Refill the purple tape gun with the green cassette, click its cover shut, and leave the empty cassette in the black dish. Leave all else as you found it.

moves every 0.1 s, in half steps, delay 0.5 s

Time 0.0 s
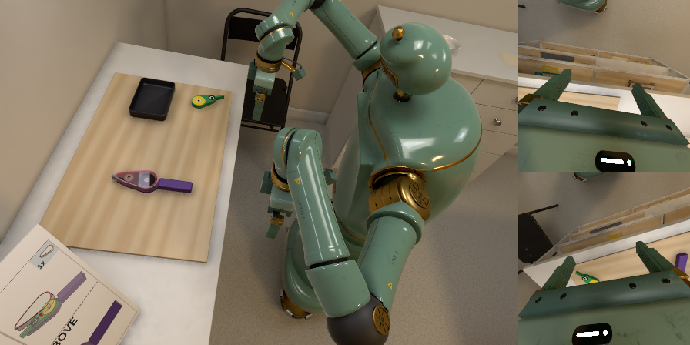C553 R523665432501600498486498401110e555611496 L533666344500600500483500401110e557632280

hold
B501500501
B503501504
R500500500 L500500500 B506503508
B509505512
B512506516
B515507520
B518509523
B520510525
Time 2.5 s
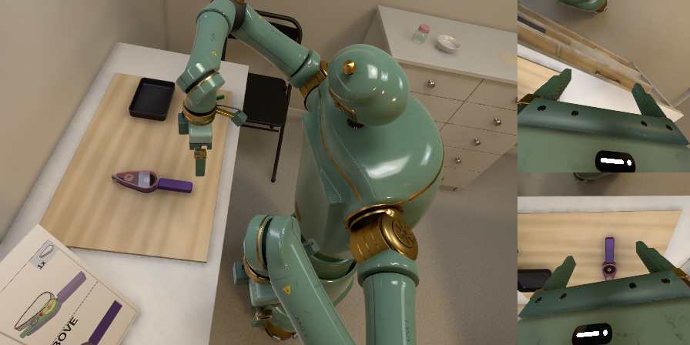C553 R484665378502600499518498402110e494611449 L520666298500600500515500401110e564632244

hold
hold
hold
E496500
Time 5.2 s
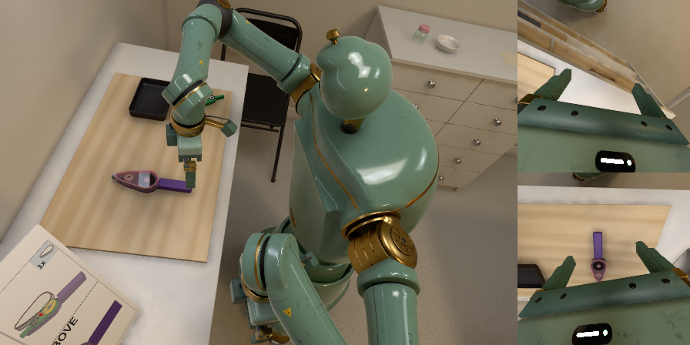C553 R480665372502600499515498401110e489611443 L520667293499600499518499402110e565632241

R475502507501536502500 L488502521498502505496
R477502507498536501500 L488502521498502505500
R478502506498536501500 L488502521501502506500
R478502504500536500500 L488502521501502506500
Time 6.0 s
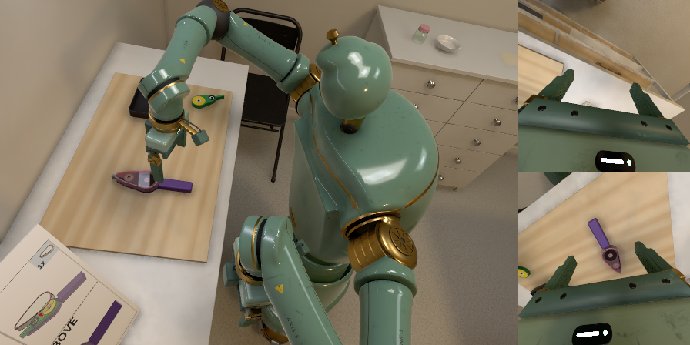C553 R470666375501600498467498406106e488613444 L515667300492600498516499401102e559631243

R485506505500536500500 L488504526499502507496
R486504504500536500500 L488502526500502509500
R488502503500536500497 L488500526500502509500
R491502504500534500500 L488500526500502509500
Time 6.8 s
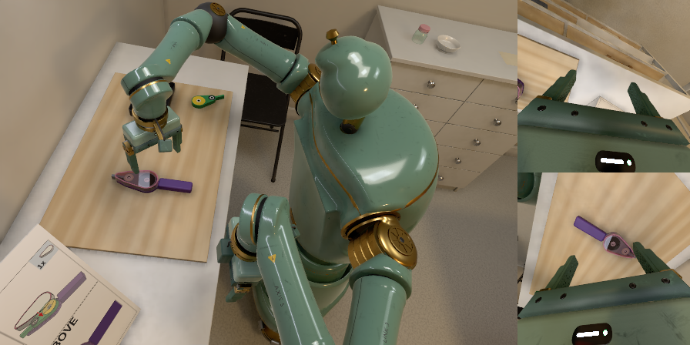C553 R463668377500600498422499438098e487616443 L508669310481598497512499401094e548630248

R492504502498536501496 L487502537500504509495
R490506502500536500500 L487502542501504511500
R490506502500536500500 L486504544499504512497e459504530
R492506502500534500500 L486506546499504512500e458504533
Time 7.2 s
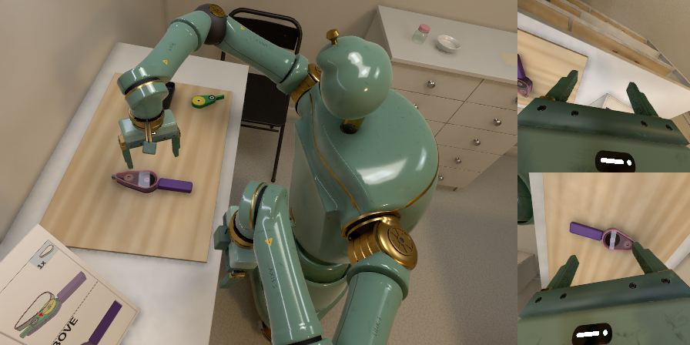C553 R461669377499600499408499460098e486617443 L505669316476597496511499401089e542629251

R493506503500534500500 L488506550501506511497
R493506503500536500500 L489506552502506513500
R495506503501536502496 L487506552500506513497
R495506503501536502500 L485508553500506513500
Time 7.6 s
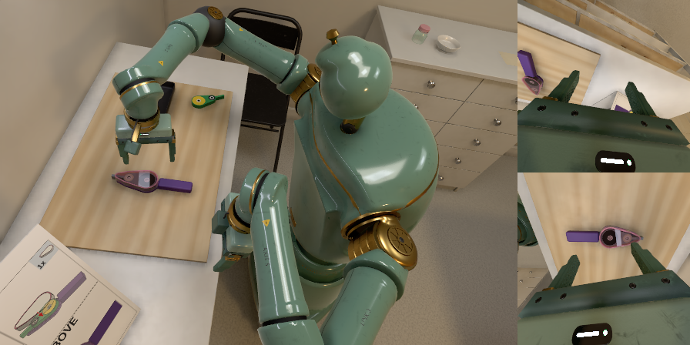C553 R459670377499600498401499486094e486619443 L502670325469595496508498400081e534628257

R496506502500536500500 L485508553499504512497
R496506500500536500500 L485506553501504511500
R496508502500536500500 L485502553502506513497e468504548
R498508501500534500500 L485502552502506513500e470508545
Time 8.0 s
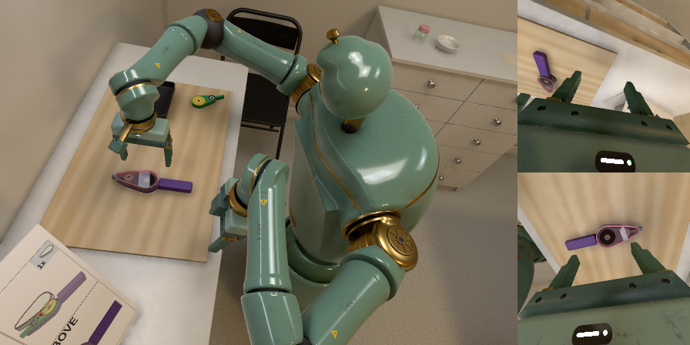C553 R458672378498600499401498513090e485620443 L499672336460592497504499400075e526627265

R500506500500534500497 L484502550501504511500e473504546
R502504499498536501500 L485504543501504511500e478508542
R502508499500536500500 L485508538501504511495
R500508500500534500500 L483510535501504511500
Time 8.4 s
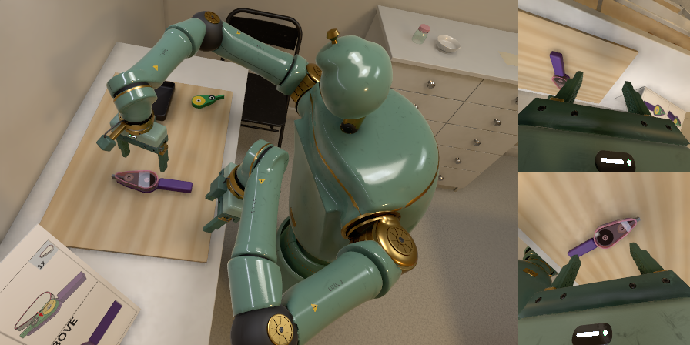C553 R457674377498600500408498539090e484622442 L495673347453588498501498400069e518627276

R500508500500536500500 L482510533502504508500
R501508502500536500500 L484510532502502508500
R501508502500536500497 L485512529502502508497
R501510502501534502500 L484512527499502507500
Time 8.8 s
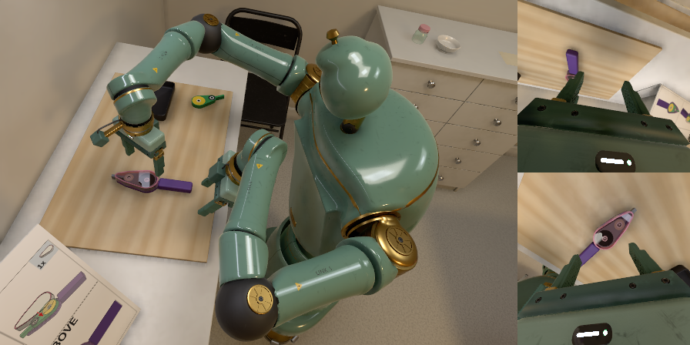C553 R457675377498600500421499561087e484624443 L491675356446584500498498400064e513628285

R501510502501534502500 L483510526501502506500
R503510501500536500500 L483510526501502506500
R504510498500536500500 L483514526501504506497e490528520
R502510499500536500500 L482514526501502506500e490530520
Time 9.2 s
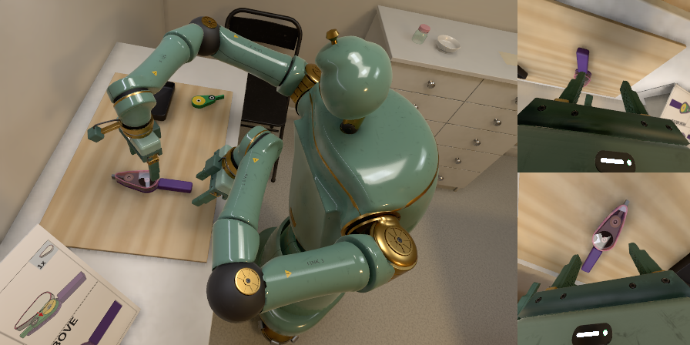C553 R457677377499600501440499580084e483626443 L487677363441581501496499400061e510631291

R502510499500534500497 L481516525501502506500
R503510501500534500500 L482516522501502506500
R501512502500534500500 L483518519501502506497
R500510500500532500500 L484516517501502506500
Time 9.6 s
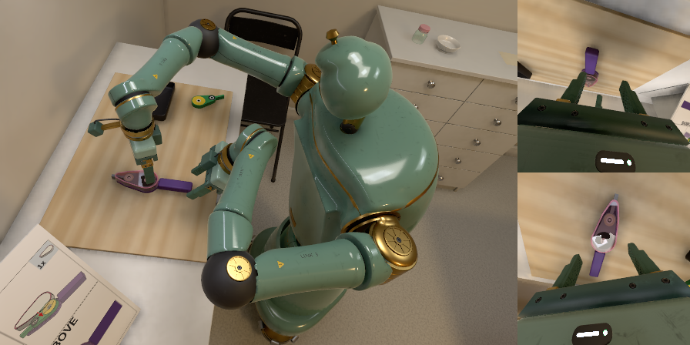C553 R457680376498600501463498593084e483628443 L483680368438578502495498400058e508635296

R500508500500526500500 L486514513
R502504499500520500500 L490510507
R500504500500514500500 L493506503501500502500
hold
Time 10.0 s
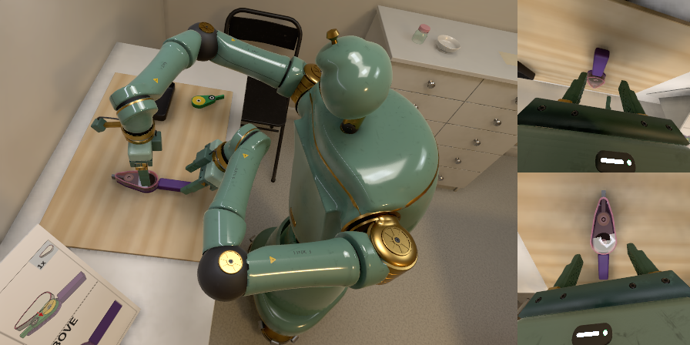C553 R457682376499600502488498599081e482630444 L479684373435576503494498400055e506640300

hold
hold
hold
hold
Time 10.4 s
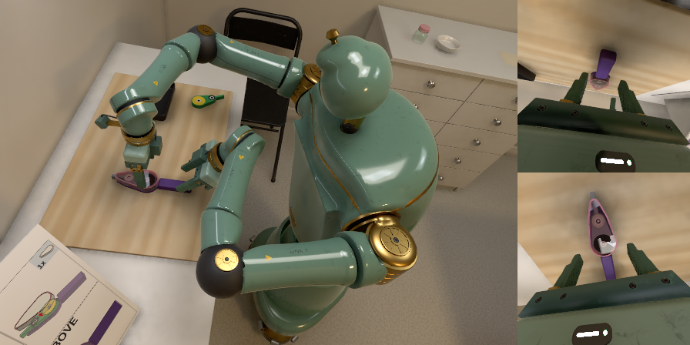C553 R456684376499600502504498600081e482632444 L476686375433575503493498400055e506643301

R502498499
hold
R503496501
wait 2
R502500499
R502502499 L500500500
R500506500 L498502501
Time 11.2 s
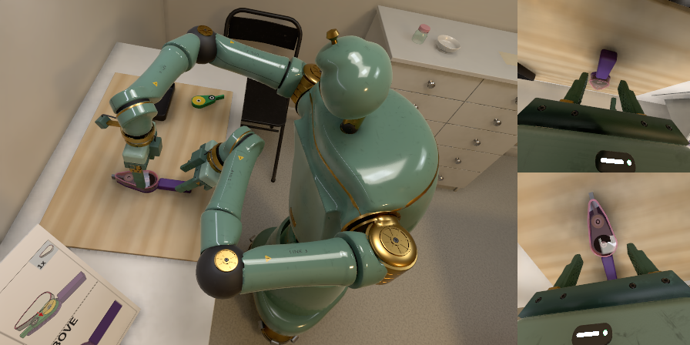C553 R456684376499600502504498600081e482632444 L476686375433574503493498400055e506643301

R501512502500502500497 L494508501500500500497
R501518502 L487514502
R502522499e497522504 L485516501
R502522499 L483518501
R502522499500500500496 L483518501501500502496
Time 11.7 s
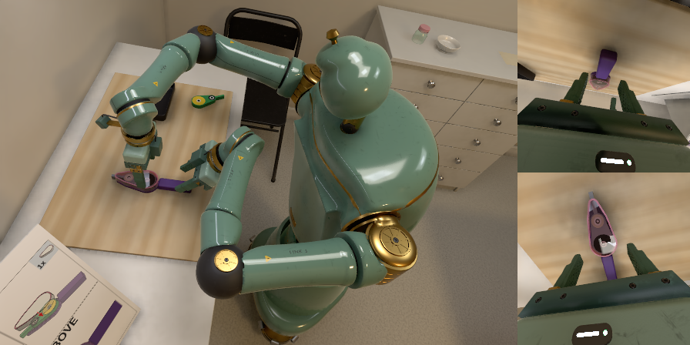C553 R456684375499600502504498600081e482632444 L476686375433574503493498400055e506644301

R500522500 L486516502
R500522500 L486514502
R500520500 L488514503
R500516500 L492512502
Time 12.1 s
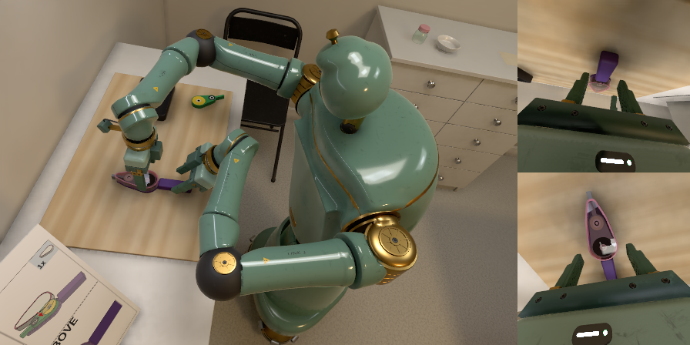C553 R456688376500600502505498600078e481635444 L473689375433574503493498400052e506646301

R500512500 L494508501500498500500
R500506500 L496504500500498500497
hold
hold
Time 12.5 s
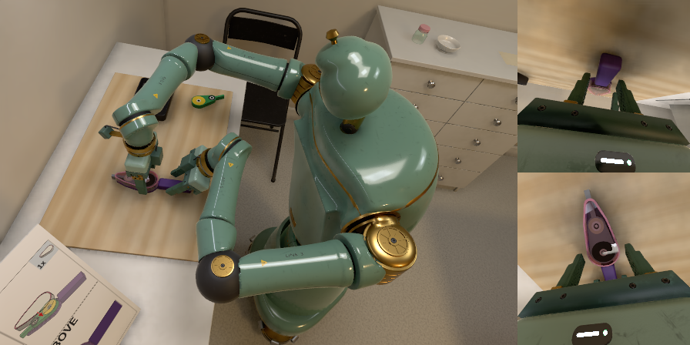C553 R456693375499600502505498600074e481639444 L469694376433574504493499400048e506651301

L502498499500500500487
hold
L500498500498500501468
hold
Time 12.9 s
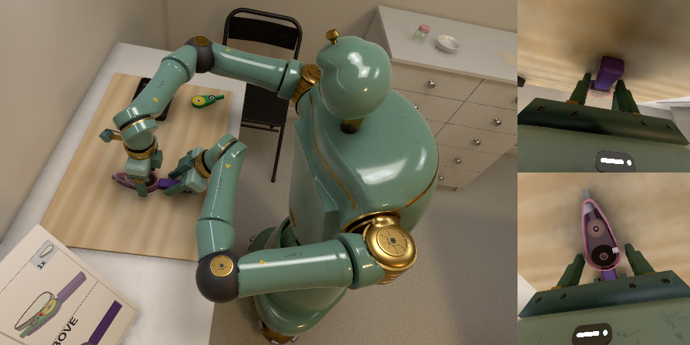C553 R456695375499600502505498600074e481640444 L468695376433574503494499400045e506652302

hold
hold
R502498499501500502487
hold
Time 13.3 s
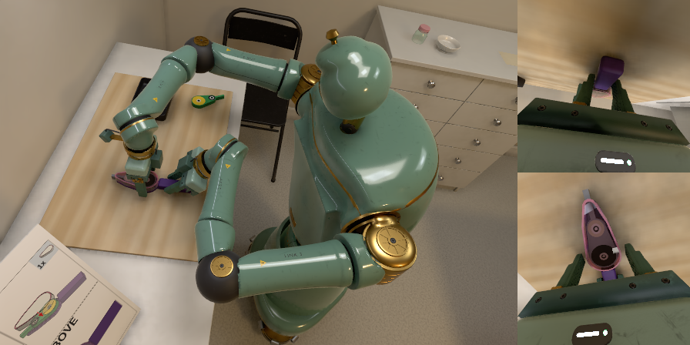C553 R456695375499600502505498600074e481640444 L468695376433574503494498400027e506652302

hold
hold
R501500502500500500460
R501500502500500500460
R503500501500500500490
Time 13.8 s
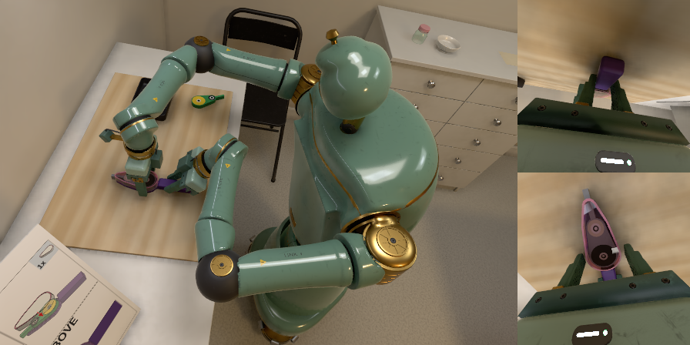C553 R456695375499600502505498600061e481640444 L468695376433574502494498400027e506651302

R502500499500500500490
R502500499500500500490
hold
hold
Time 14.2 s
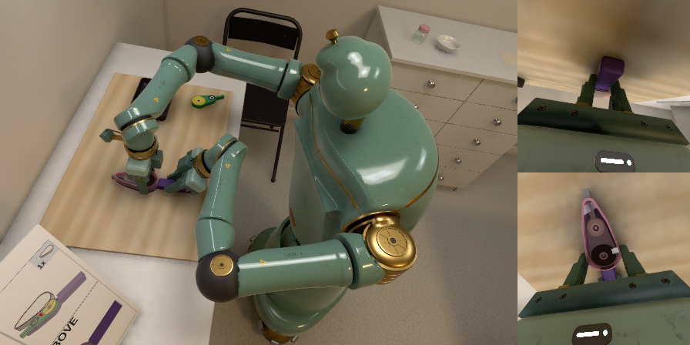C553 R456695375499600502505498600057e481640444 L468695376433574503494498400027e506651302

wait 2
R500498500
hold
R499494498
R499490498
R501488497 L503500501
R502490499
R503492501
R502490499
R502488499
R502488499
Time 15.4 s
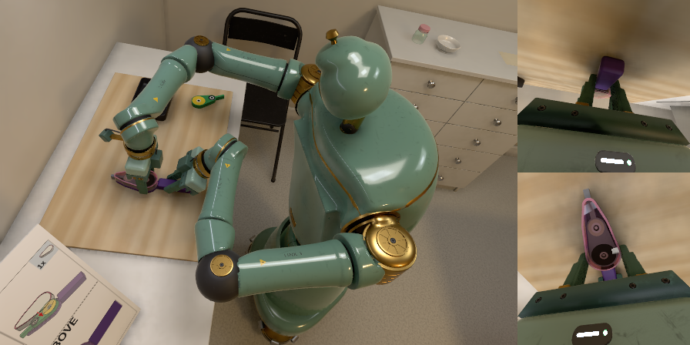C553 R456694375499600502505498600057e481639444 L468695376433574502494498400027e506651302

R503488501
R503486501
R501486502
R501486502
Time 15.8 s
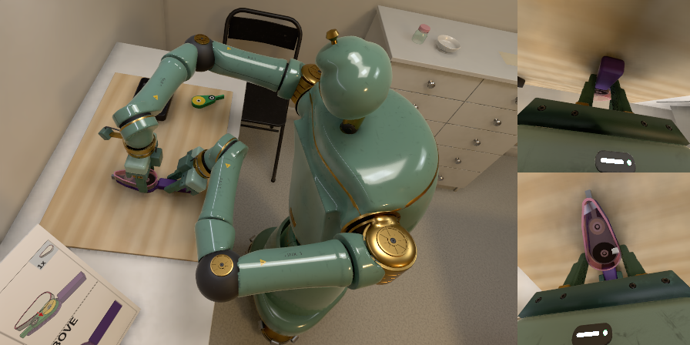C553 R456692375499600502505498600057e481638443 L468695376433574502494498400027e506651302

R501486502
R503486501
R503490501
hold
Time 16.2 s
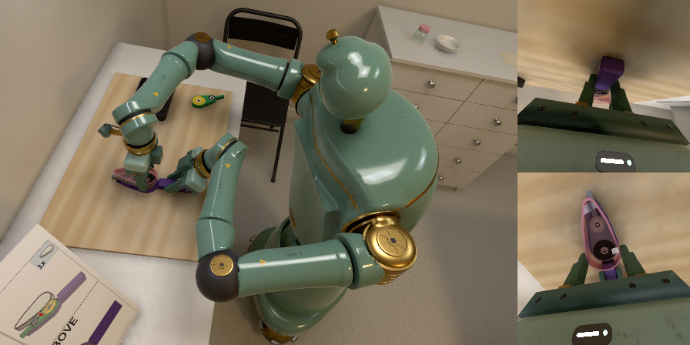C553 R456690375499600502505498600057e481636444 L468695376433574502494498400027e506651302

R500498500
hold
hold
R502498510
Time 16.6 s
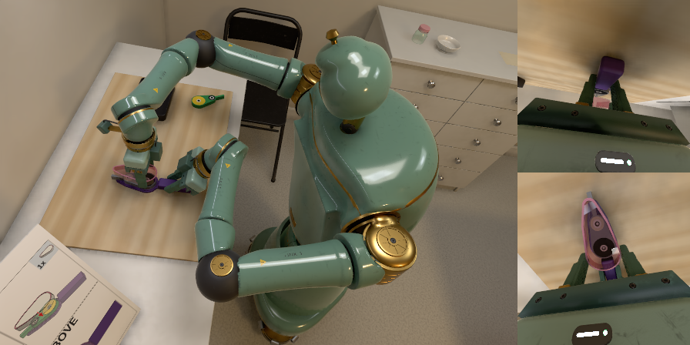C553 R456687375499600502505498600057e481635444 L468695376433574503494498400027e506651302

R503498521
R504498531
R504496540
R503496545
R504498547
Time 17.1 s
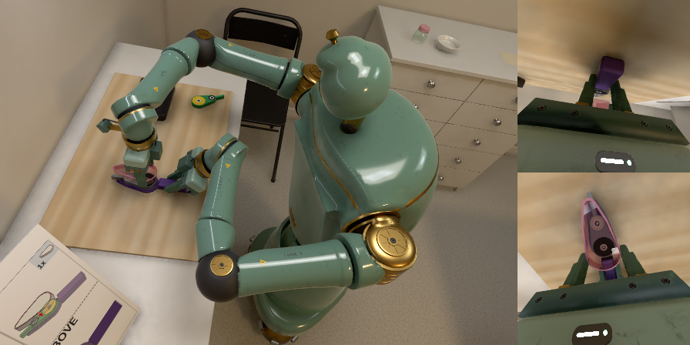C553 R456687376499600502505498600057e482635444 L468695376433574503494498400027e506651302

R507500548
R507502548
R506504550
R506506550
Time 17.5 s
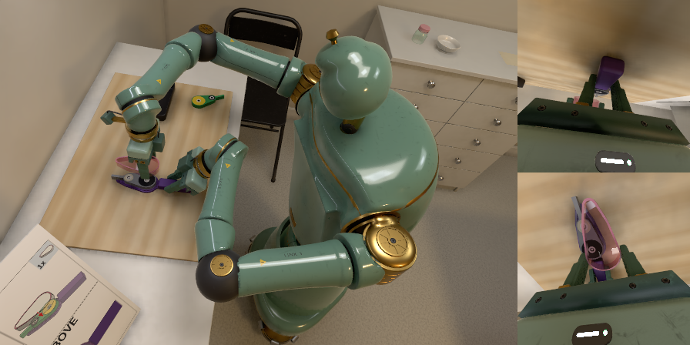C553 R456687384498600502505498600057e483634452 L468695376433574502494498400027e506651302

R506510546
R505514538
R503520525
R503524516
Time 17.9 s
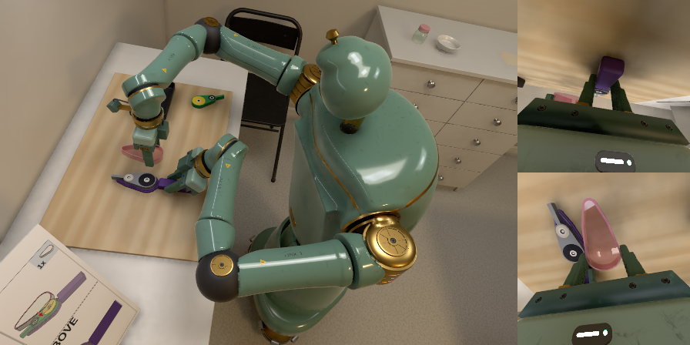C553 R457687394498600502505498600057e486635461 L468695376433574503494498400027e506651302

R504524509
R503520505
R502512504
hold
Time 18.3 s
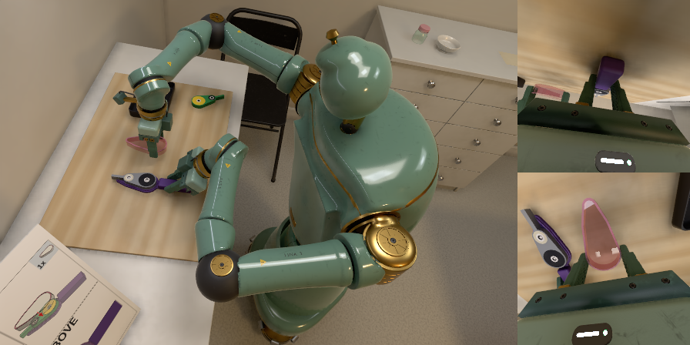C553 R458690402499600502505498600057e488637468 L468695376433574502494498400027e506651302

hold
hold
hold
R502502499
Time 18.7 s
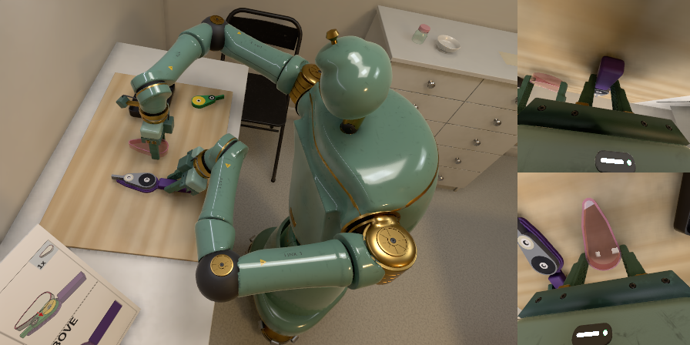C553 R458695404499600502505498600057e489639470 L468695376433574503494498400027e506651302

R502506499
R500506500
R499504498
hold
R501502497
R502502499
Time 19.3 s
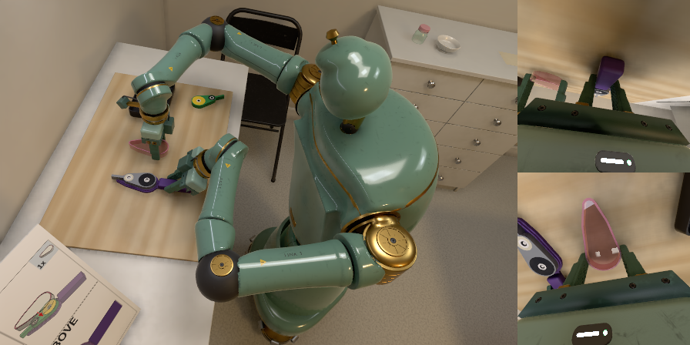C553 R458696404499600502505498600057e489639470 L468695376433574503494498400027e506651302

R502502499
hold
hold
R501500502
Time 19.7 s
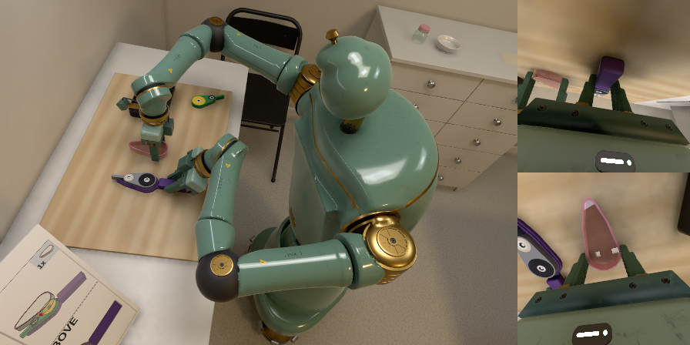C553 R458696403499600502505498600057e489640470 L468695376433574503494498400027e506651302

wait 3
R502500499500500500514
R502500499498500501505
hold
hold
R500498500500500500510
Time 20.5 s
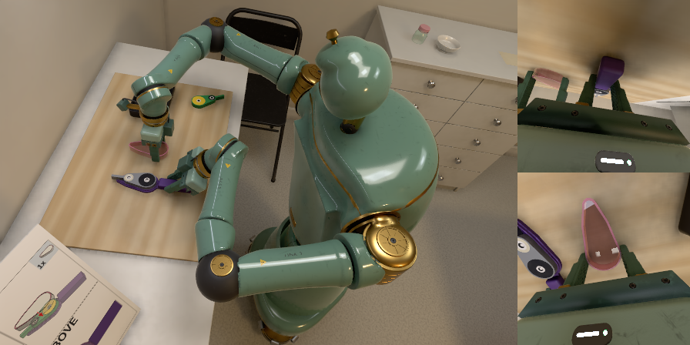C553 R458697403499600502505498600057e489640470 L468695376433574503494498400027e506651302

hold
hold
hold
R503496501
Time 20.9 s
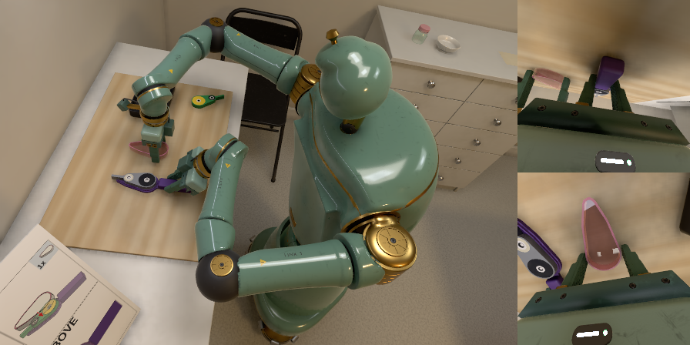C553 R458697403498600502505499600062e489640470 L468695376433574502494498400027e506651302

R503492501
R500484500
R502478499
R502476499
R501478502
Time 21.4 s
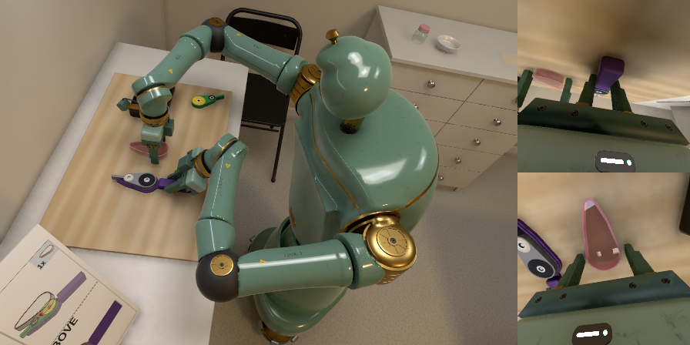C553 R458697403498600502505498600072e489640470 L468695376433574503494498400027e506651302

R499480498
R498482487
R499482474
R498482459
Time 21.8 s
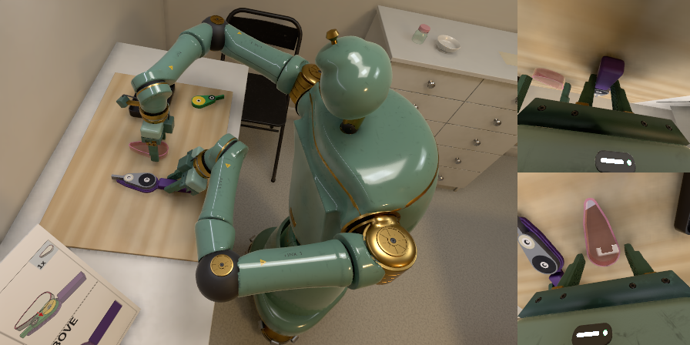C553 R458693403498600501505499600072e489638470 L468695376433574503494498400027e506651302

R498486450500500500497
R498490448
R496494449
R495498447500500500500
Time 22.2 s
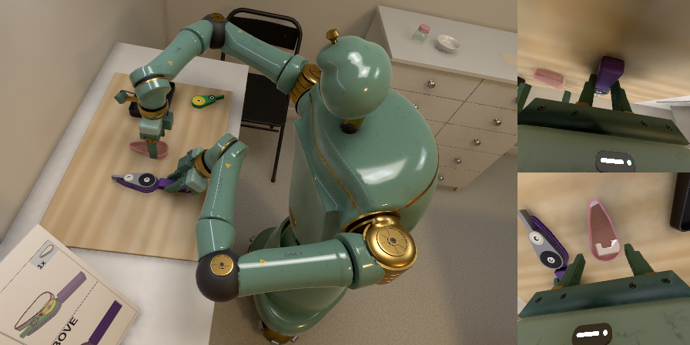C553 R458689401498600502505499600072e488636468 L468695376433574502494498400027e506651302

R494502445500500500497
R494504445
R495506452
R497508461
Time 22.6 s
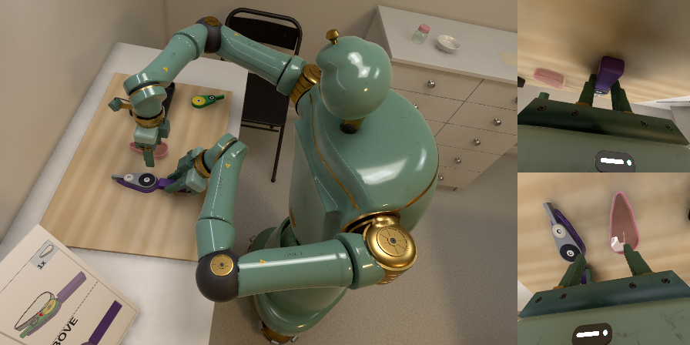C553 R457687390499600502505498600069e485635458 L468695376433574503494498400027e506651302

R499510474
R500510487
R501512497500500500497
R500516500500500500497
